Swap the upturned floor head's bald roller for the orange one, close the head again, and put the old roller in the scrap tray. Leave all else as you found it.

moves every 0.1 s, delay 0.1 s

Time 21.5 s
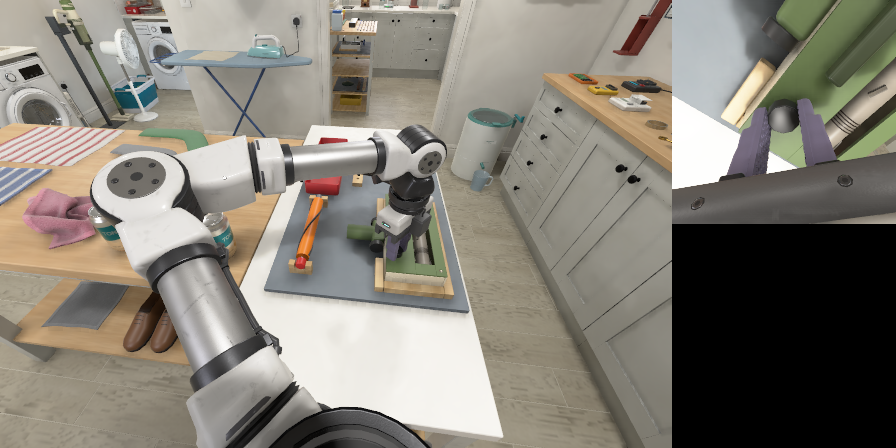C543 R533613347500600500564500577025e448550313

R500499501500444500500
R500500500500465500500
hold
R500500500500498500500
hold
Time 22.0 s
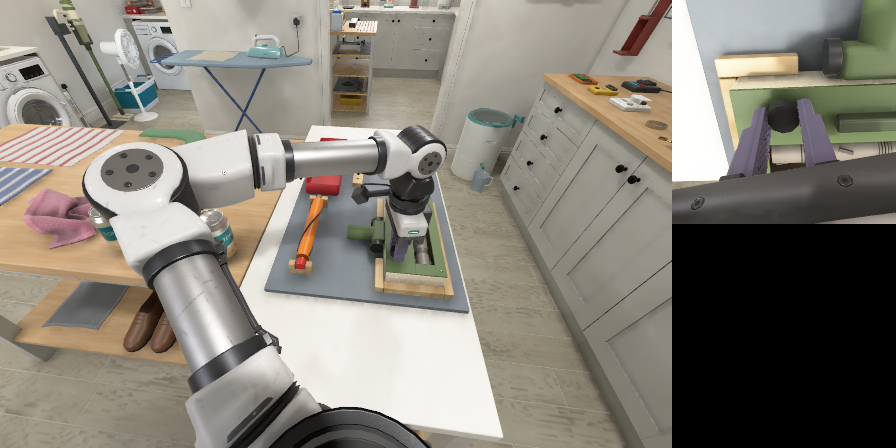C543 R533613347500600500494500600025e449547312

hold
R500500500500508500510
R500500500500518500507
R500500500500535500500
R500500500500551500500e497519506
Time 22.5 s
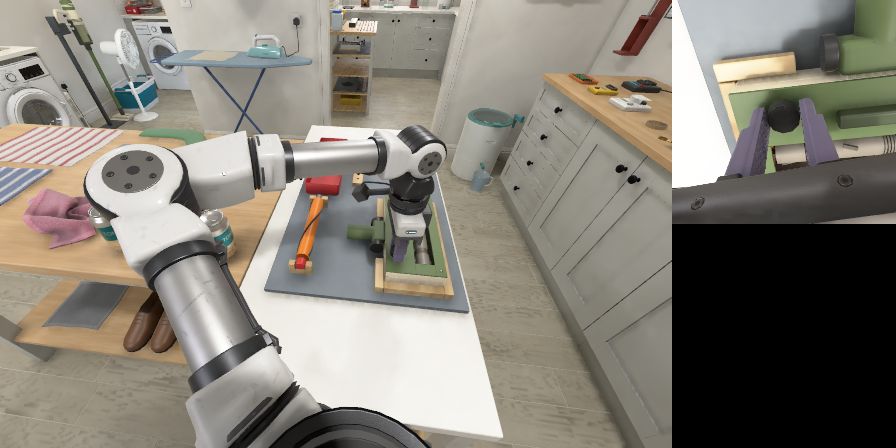C543 R533613347500600500506500600035e449548312

R500500500500558500500
R500500500500559500500
R500500500500559500500
R500500500501560500500
R500500500501560500500
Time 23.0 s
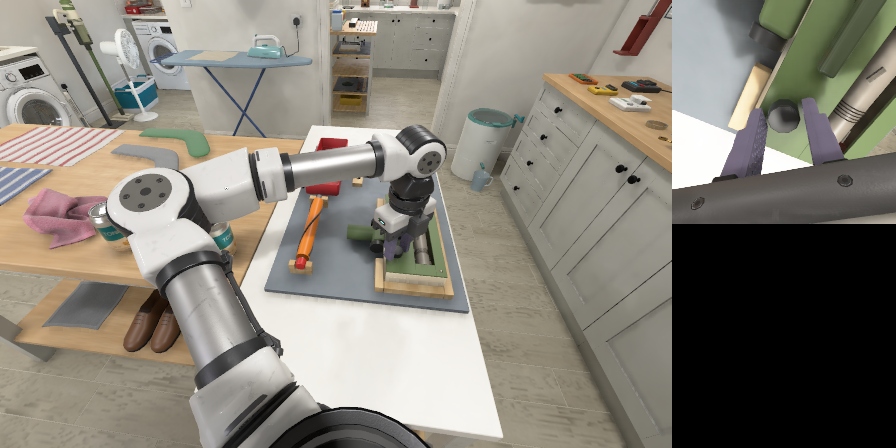C543 R533613347500600500589500545032e447558315

R500500500500559500500e501518505
R500500501500559500500
R500501500500559500500
R500500500500559500500
R500500500500560500500
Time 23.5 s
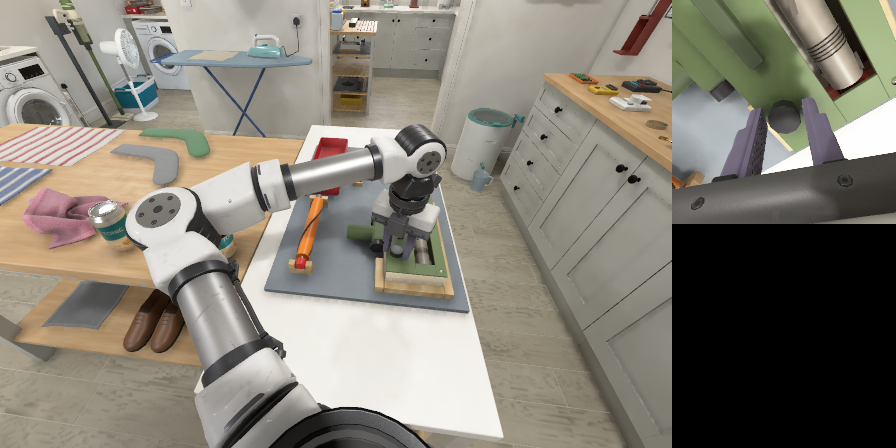C543 R533613347500600500579500439032e447566317

R500500500500560500500e500495499
R500500500500559500500
R500500499500559500500
R500500500500560500500e500500500
R500500500500560500500e499492498
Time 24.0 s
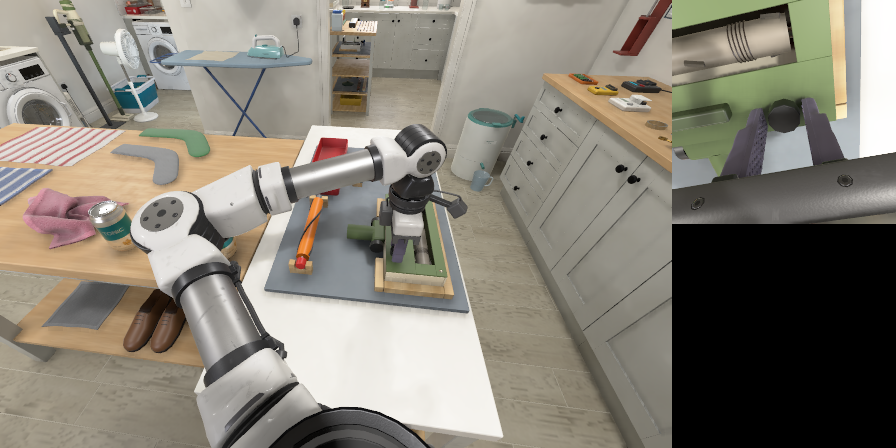C543 R533613347500600500480500402032e448568318

R500500500500559500500
R500500500500559500500
R500500500500559500500e499497499
R500500500500559500500e498494498
R500500500500560500500
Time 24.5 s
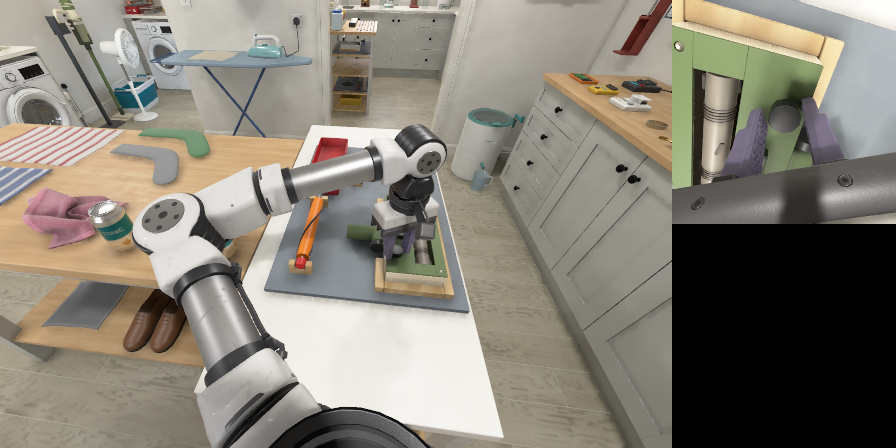C543 R533613347500600500403500476032e448567317

R500500500500560500500
R500500500500554500468
R500500500500527500500e500494499
R500500500500495500500e498479495
R500500500500467500500e499479495
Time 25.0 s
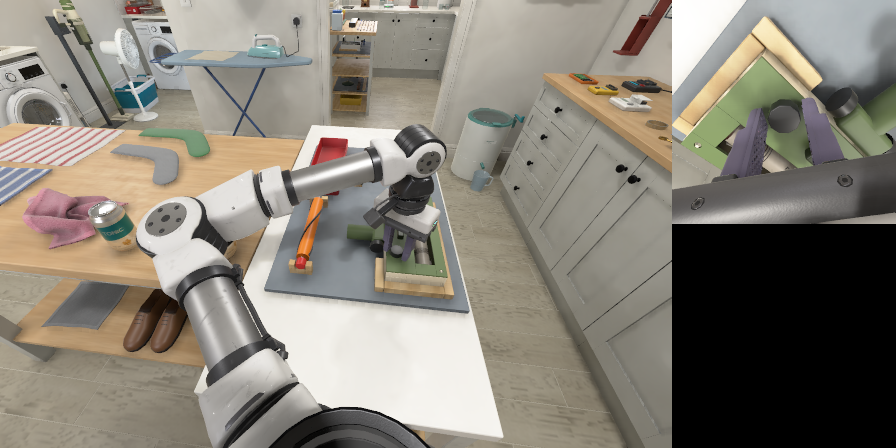C543 R533613347500600500422500563032e448569318

R500500500500449500500
R500500500500442500500
R500500500500441500500
R500500500500440500500
R500500500500440500500e501492498
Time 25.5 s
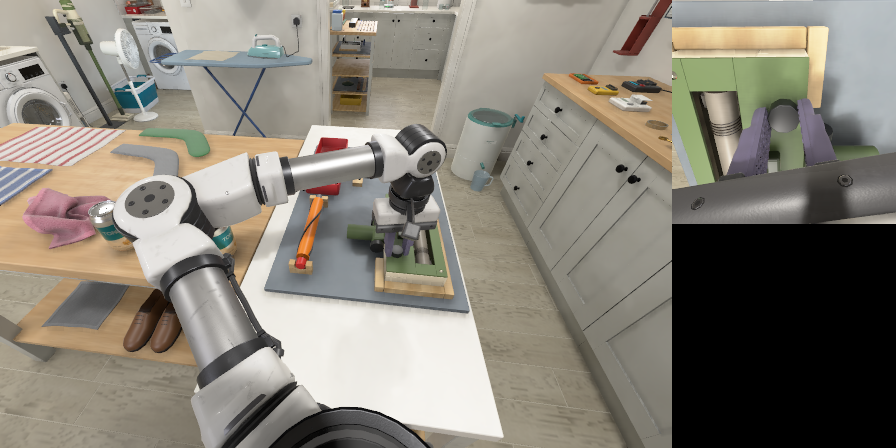C543 R533612347500600500402500480025e447559315

R501500500500441500500
R501500500500441500500
R501500500500441500500
R501500500499440500500
R501500500499440500500e502491498
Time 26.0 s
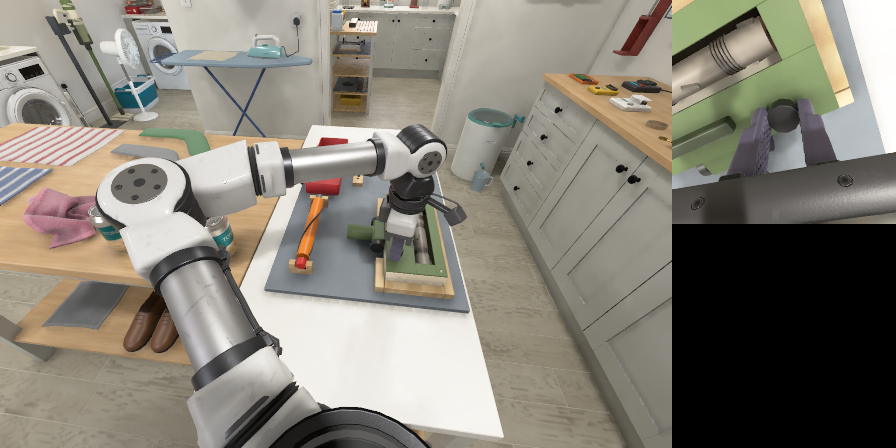C543 R533612347500600501476501403025e448552313

R501500500500441500500e499506502
R501500500500441500500e499504501
R501500501500440499500e500497499
R501500501500440500500e500501501
R501500501500441500500
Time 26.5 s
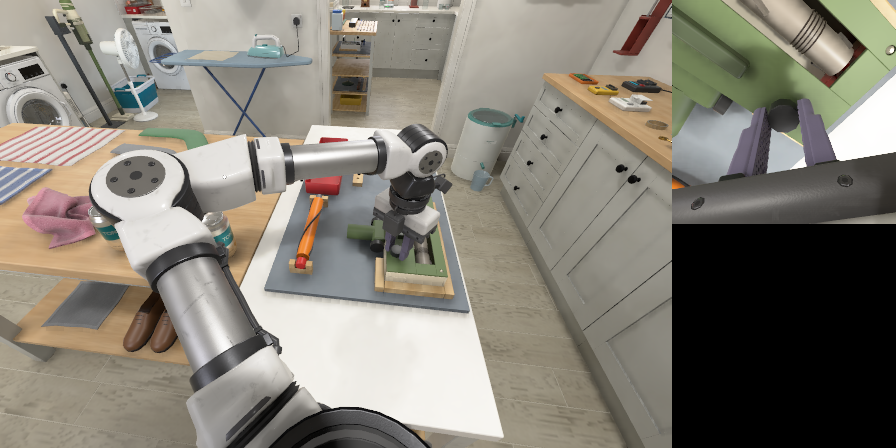C543 R533612347500600500577500436025e448550313

R501500501500441499500e499503500
R501500501500440500500e499502500
R500500501500440500500e499504501
R500500501500441500500e498502500
R500500501500441500500e499501500
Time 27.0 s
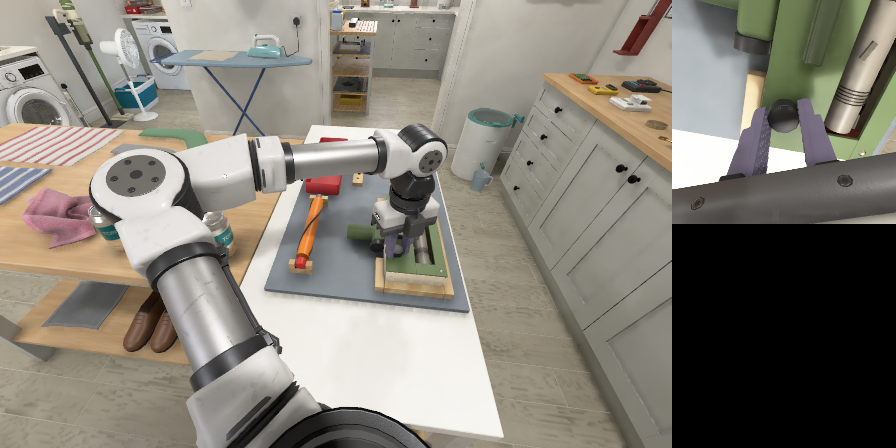C543 R533612347500600500591500542025e448550313

R500500501500440500500e500501500
R500500501500440500500
R500500500500446500510e502487496
R500500500500473500507
R500500500500505500500
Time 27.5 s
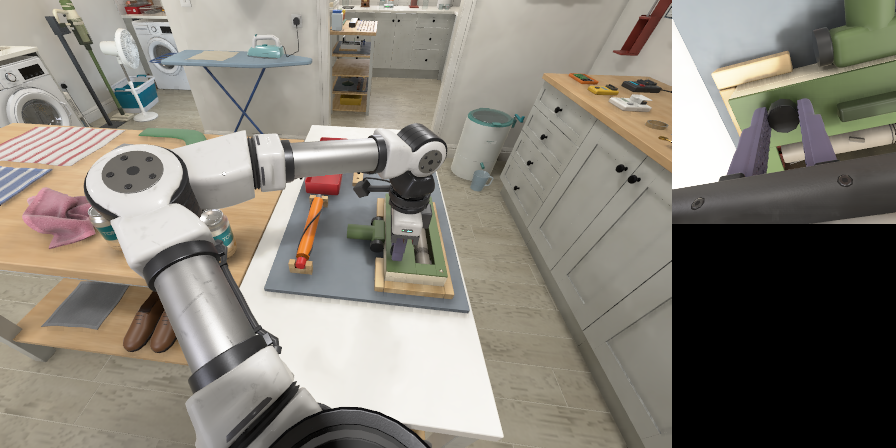C543 R533612347500600500505500600025e449548312

R500500500500533500500
R500500500500551500500
R500500500500558500500
R500500500500559500500
R500500500501559500500e498519505
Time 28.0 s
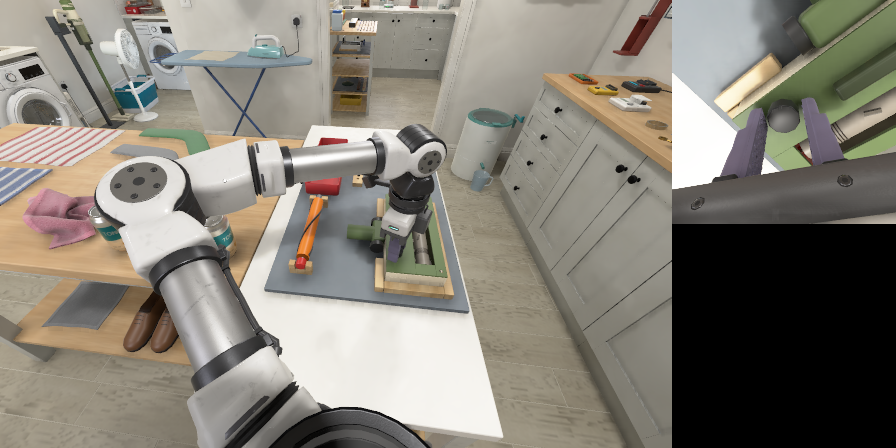C543 R533612347500600500561500579032e448553314

R500500500501559500500
R500500500500560500500
R500500500500560500500
R500500500500559500500
R500501500500559500500
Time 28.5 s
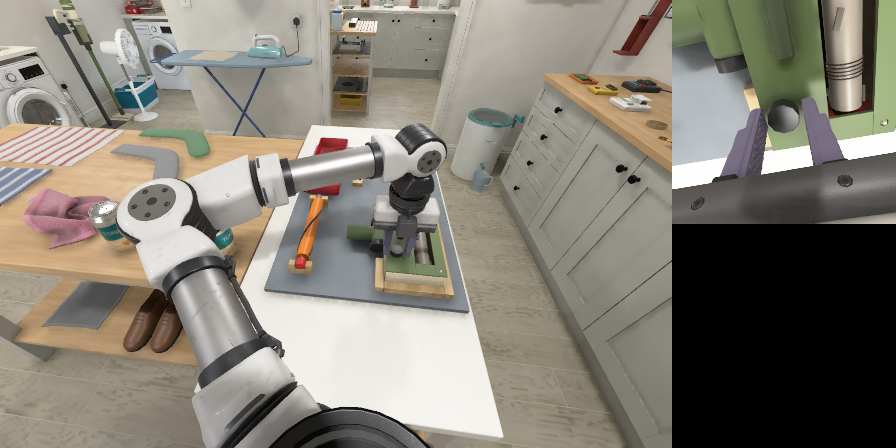C543 R533612347500600500598500479032e447562316

R500500500500560500500
R500500500500560500500
R500500500500559500500e500499500
R500500500500559500500
R500500500500559500500
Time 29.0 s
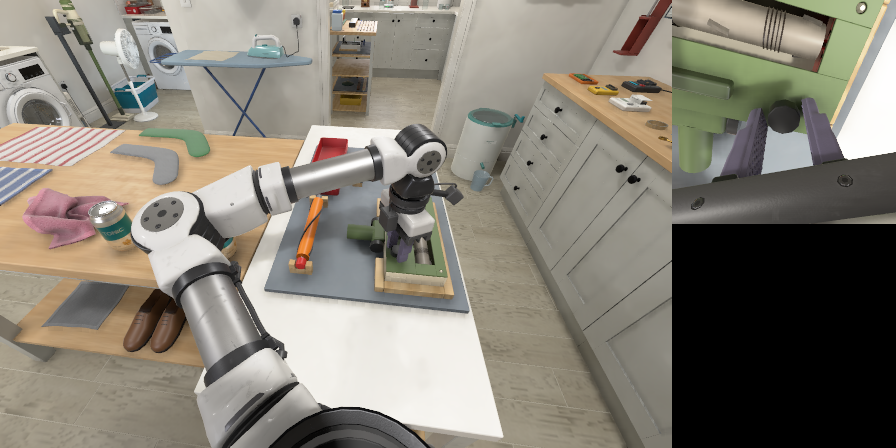C543 R533612347500600500524500403032e448567317

R500501500500559500500e500500500
R500500501500560500500e499492498
R500499500500560500500
R500500500500559499500
R500501500500559499500e500497499
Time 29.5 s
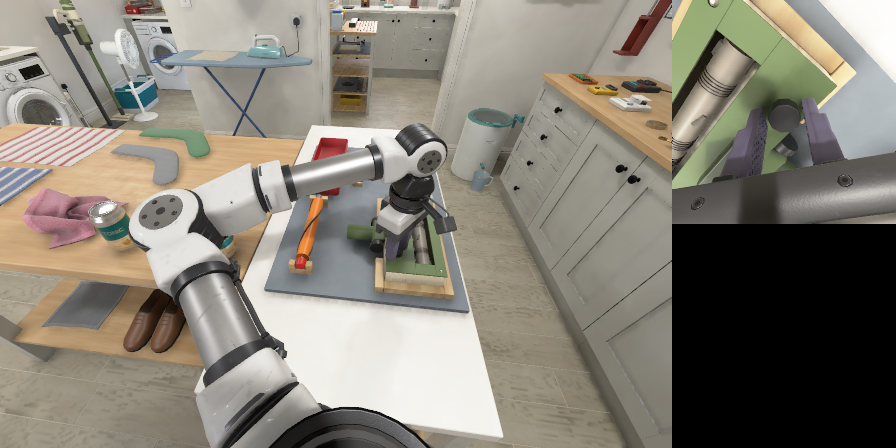C543 R533612348500600500423500437032e448567318

R500500500500559500500
R500499499501560500500e501503501
R500500500500560500500
R500500501500555500500
R500500500500534500500
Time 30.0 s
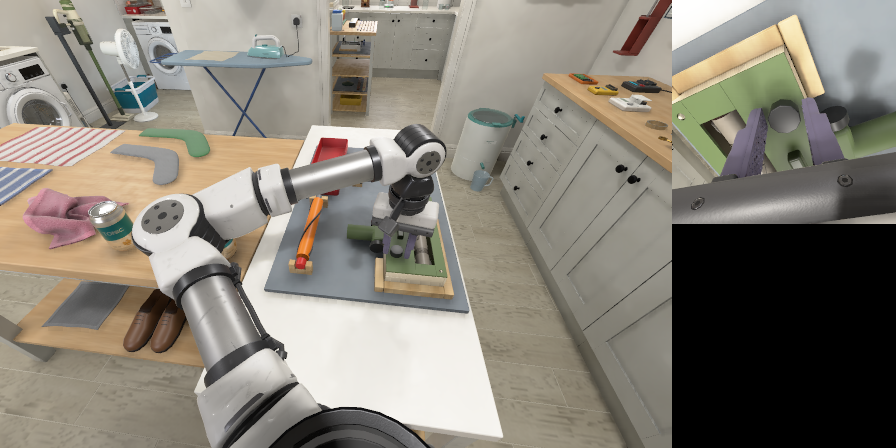C543 R533612347500600500409500542032e448569318

R500500500501512500500
hold
R500500500500500500500
hold
R500500500500499500468
R500500500500492500500e498488497
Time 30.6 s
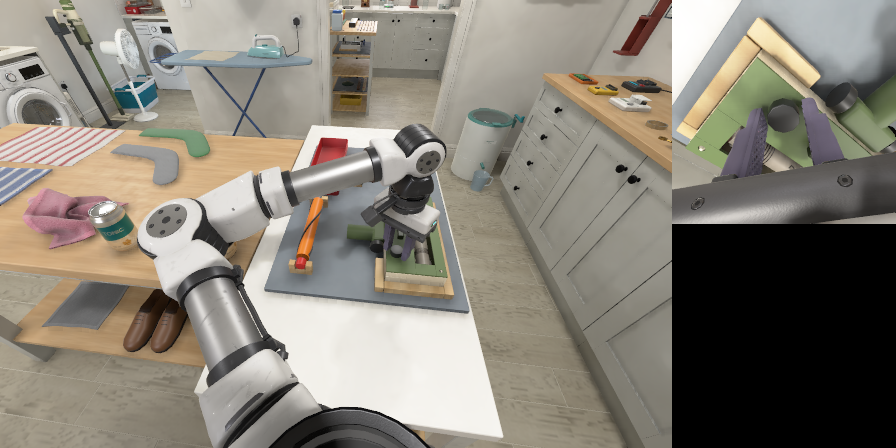C543 R533612347501600500426500568032e448571318

R500500500500483500500e499477495
R500500500500465500500
R500500500500449500500
R500500500499442500500
R500500500499441500500
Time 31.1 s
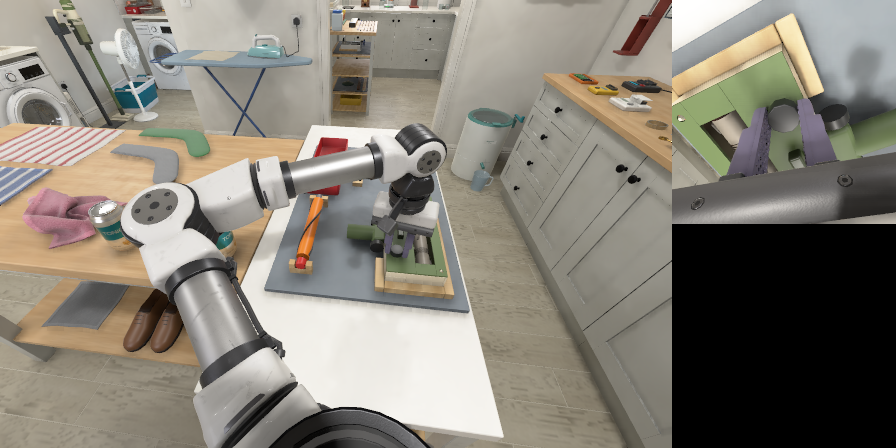C543 R533612347500600501403500524025e447562316

R500500500500441500500
R500500500500441500500e500490497
R501500500500440500500
R501500500500440500500
R501500500500441500500
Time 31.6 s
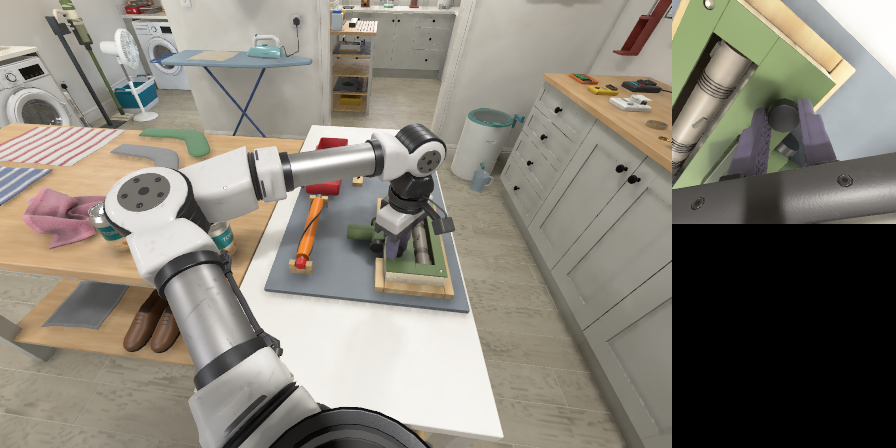C543 R533612347500600500436501423025e448555314

R501500500500441500500
R501500500499440500500e502491498
R501500500499440500500e499506502
R501500500500441500500e499505502
R501500500500441500500e500503501
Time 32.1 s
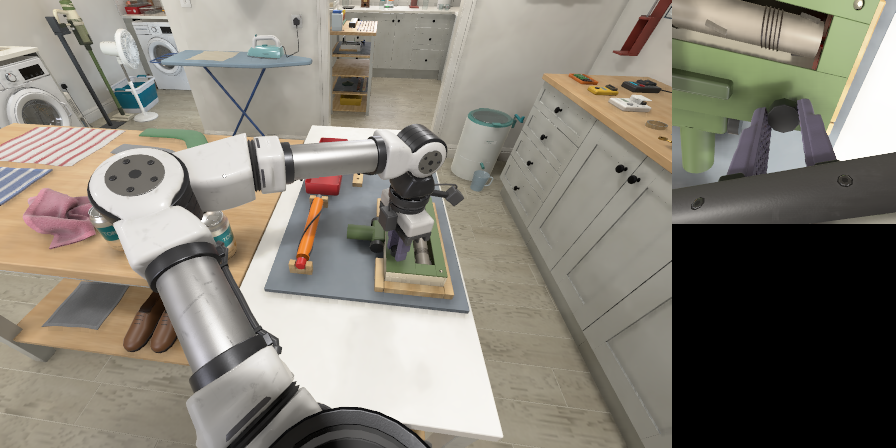C543 R533612347500600500542500409025e448550313

R501500501500441499500e499502500
R501500501500440499500e500498499
R501500501500440500500e500502501
R501500501500441500500
R500500501500441500500e499501500
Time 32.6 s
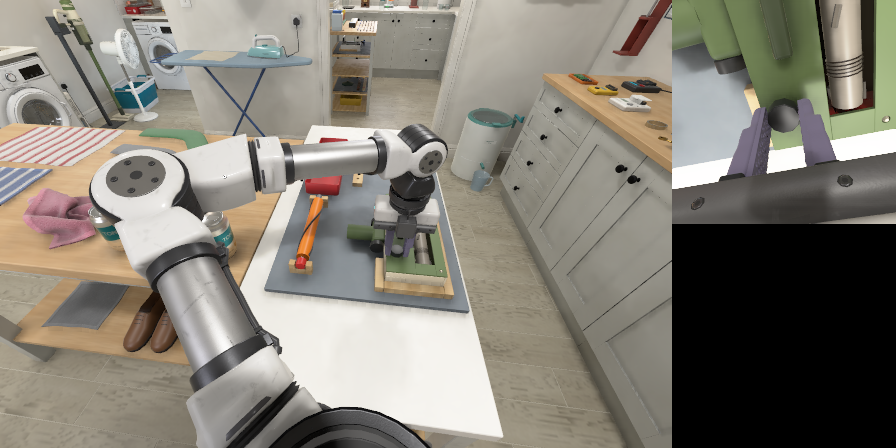C543 R533612347500600500600500498025e448550313

R500500501500440500500e498502500
R500500501500440500500e499501500
R500500501500441500500e500501500
R500500501500441500500
R500500500500445500510e502487496
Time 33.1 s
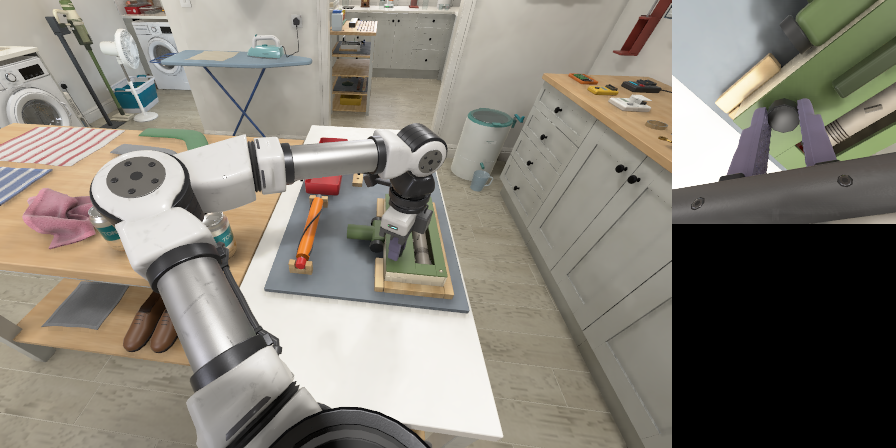C543 R533612347500600500546500589025e448550313

R500500500500472500507
R500500500500505500500
R500500500500533500500
R500500500500551500500
R500500500500558500500
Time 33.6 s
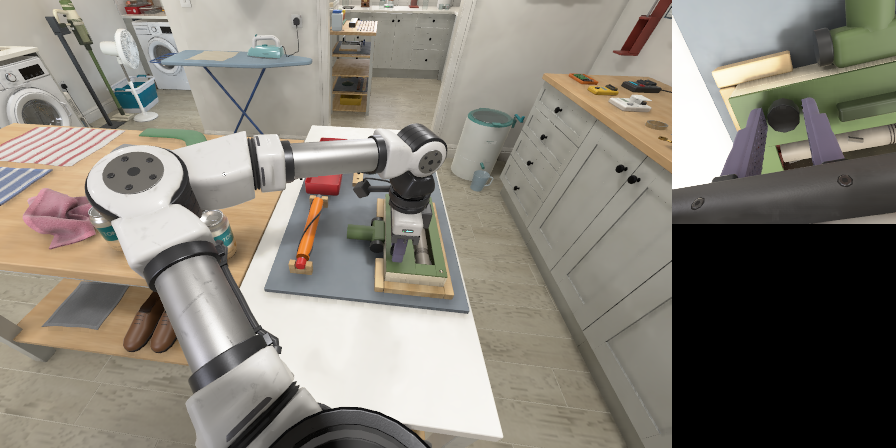C543 R533612347500600500522500598032e448549313

R500500500500559500500
R500500500501560500500
R500500500501560500500e498520505
R500500500500559500500
R500500500500559500500
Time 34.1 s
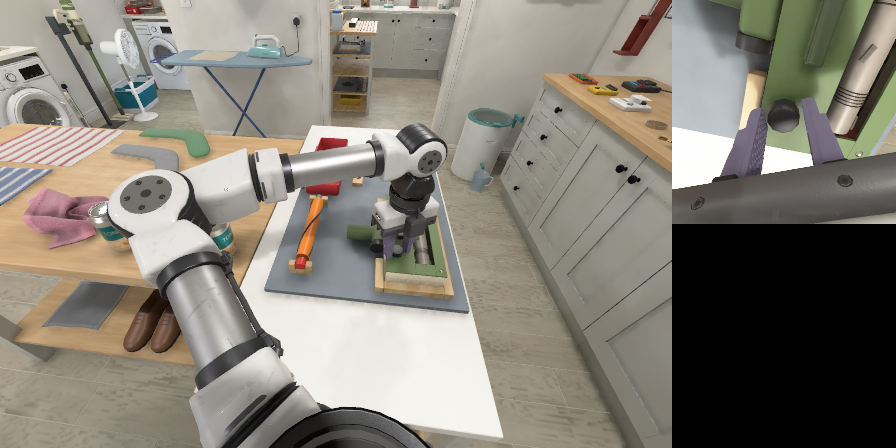C543 R533612347500600501597500523032e447559315

R500500500500560500500
R500501500500560500500
R500500500500559500500
R500500500500559500500
R500500500500559500500e499497499
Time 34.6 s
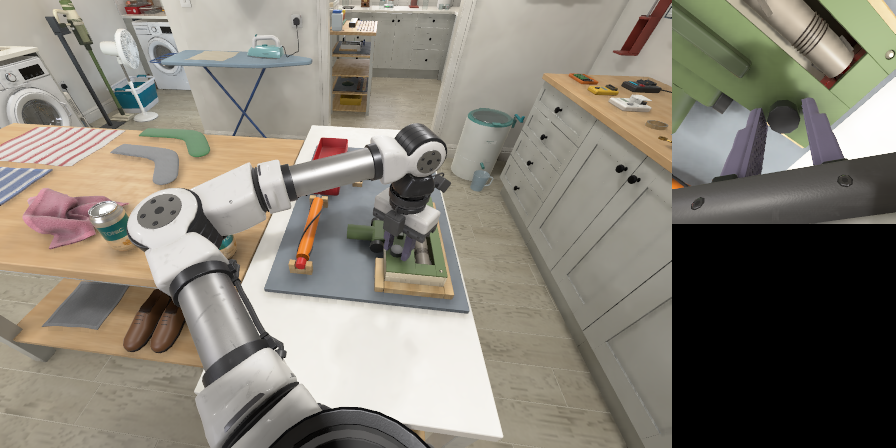C543 R533612347500600500563500423032e448566317

R500500500500559500500
R500500500500560500500
R500501500500560500500e500501500
R500500500500559500500e499493498
R500499500500559500500
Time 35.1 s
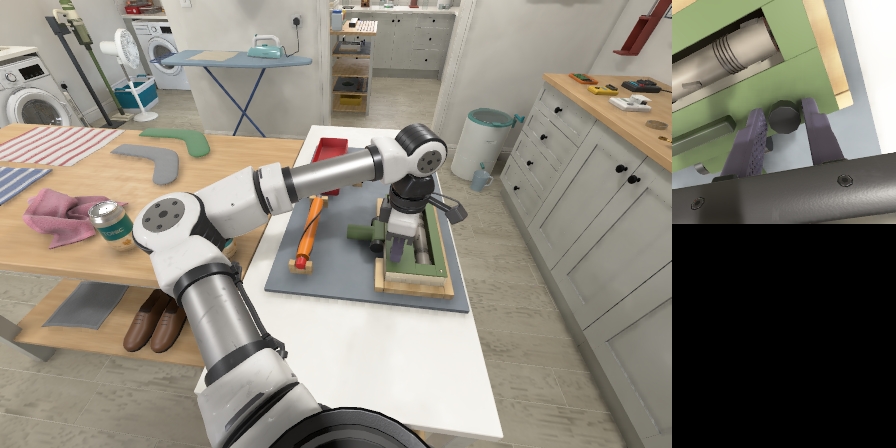C543 R533612347500600500458500409032e448567318

R500500500500559499500e500506501
R500501500500560499500e499495498
R500500500500560500500
R500499500501559500500
R500500500500559500500e501506502
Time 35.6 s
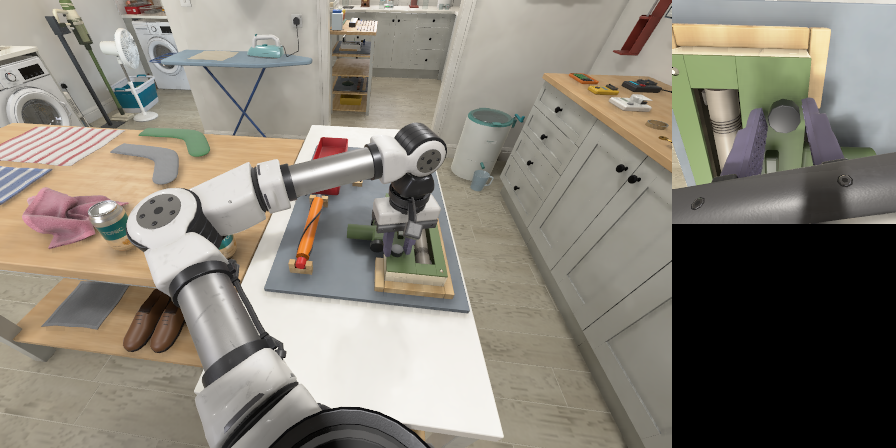C543 R533612347500600500400500499032e448566317

R500500500500554500468e499491498
R500500500500527500500
R500500500500495500500
R500500500500467500500
R500500500500450500500
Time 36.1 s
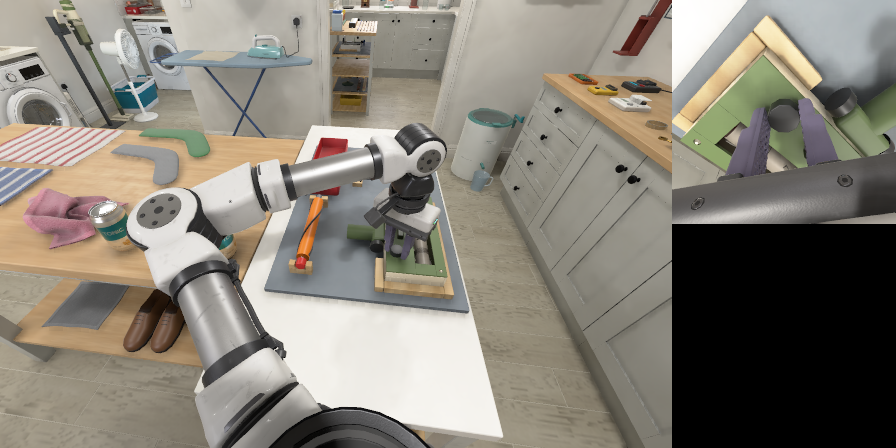C543 R533612347500600500418500557026e447565317

R500500500500442500500
R500500500500440500500
R500500500500441500500
R500500500499441500500
R500500500499440500500
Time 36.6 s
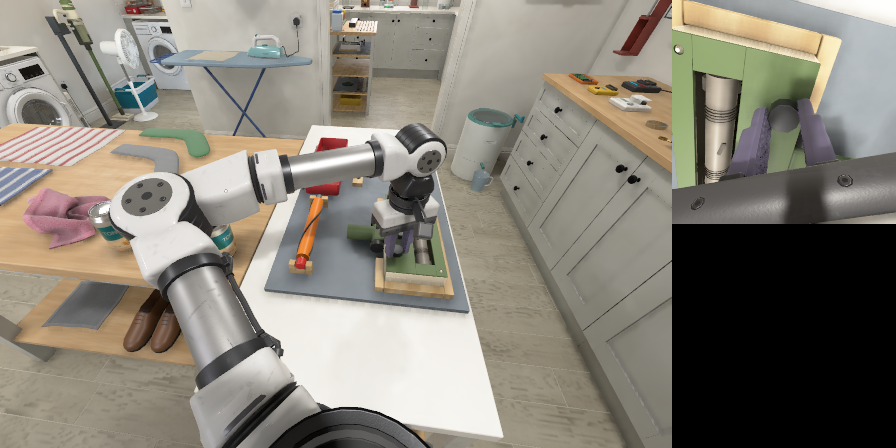C543 R533612347500600501409501458025e447558315

R501500500500440500500
R501500500500441500500e504486497
R501500500499441500500e502497500
R501500500499441500500
R501500500499441500500e501500501
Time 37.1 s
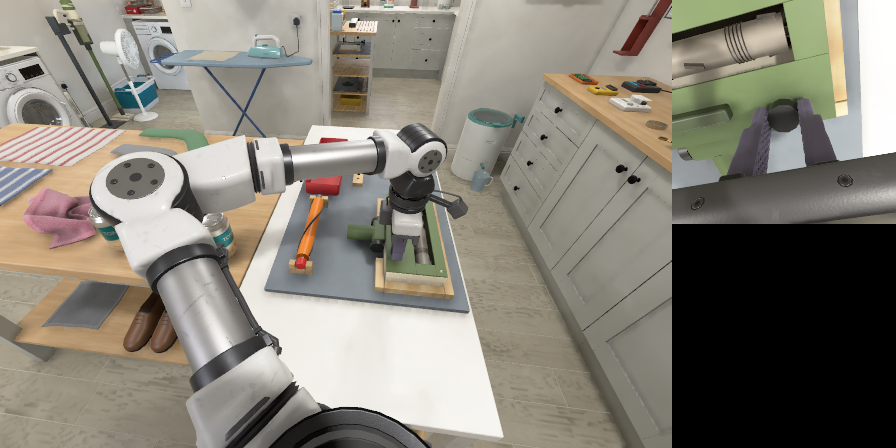C543 R533612347500600501498501400025e448551313

R501500500500440500500e500501501
R501500500500440500500e500503501
R501500500500440499500e500502500
R501500501500441499500e501499500
R501500501500441500500e499502501
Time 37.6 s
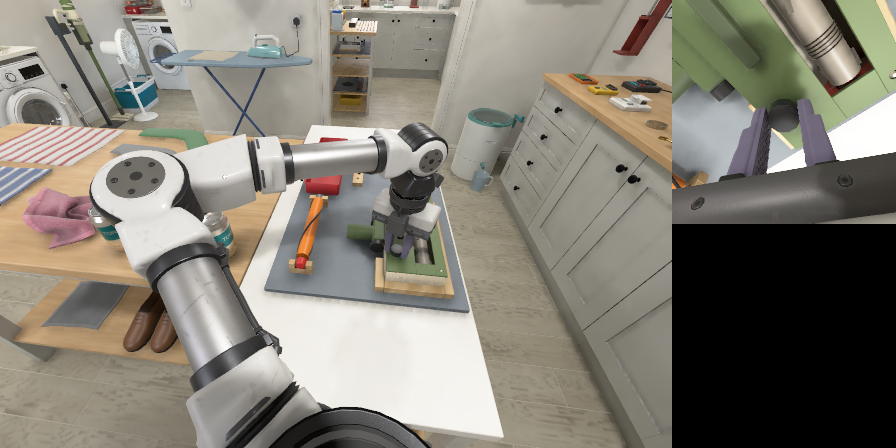C543 R533612347500600500589500455025e448550313

R500500500500441500500
R500500500500441500500e500503501
R500500500500440500500e499501500
R500500501500440500500e499504501
R500500500500441500500e500501500
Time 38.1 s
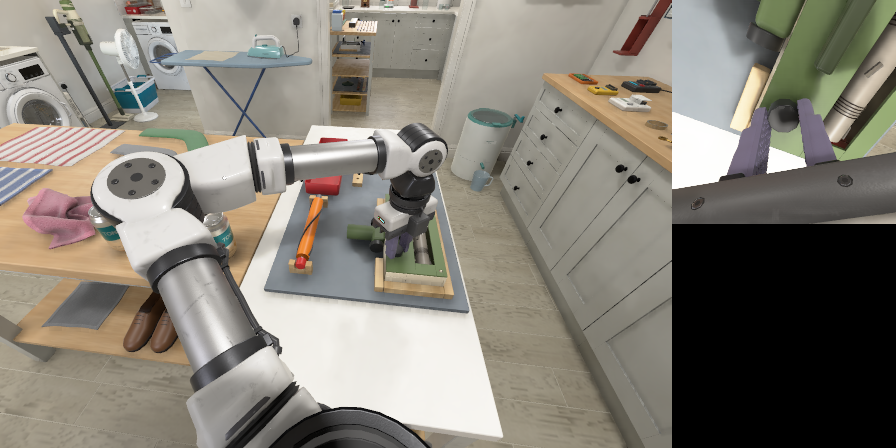C543 R533612347500600500580500561025e448550313

R500500500500441500500
R500500500500444500500
R500500500500465500500
hold
R500500501500498500500e499504502
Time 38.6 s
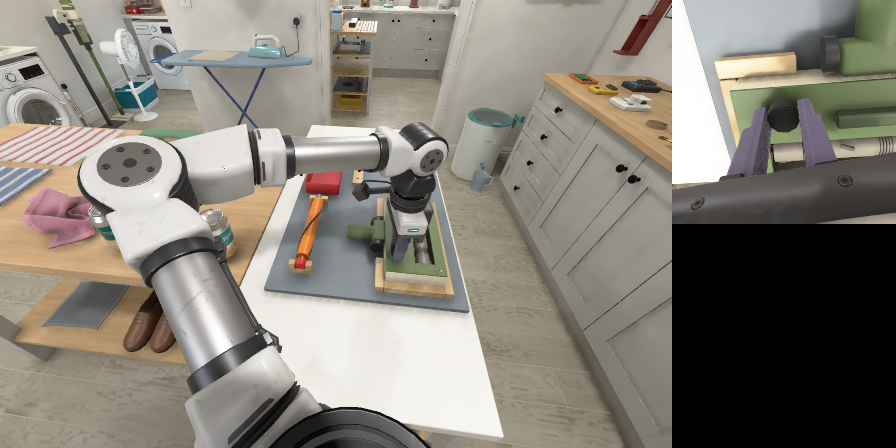C543 R533612347500600501495499600025e449545311

Re499504502
R500500500
R500500500500501500511
hold
hold
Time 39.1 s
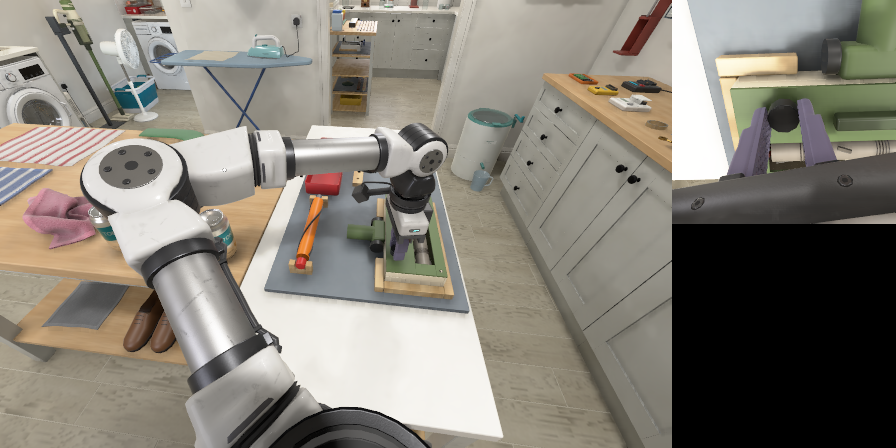C543 R533612347500600500494500600025e449546312

hold
R500500500500501500504
R500500500502511500500
R500499500505523500500
R500498500509534500500
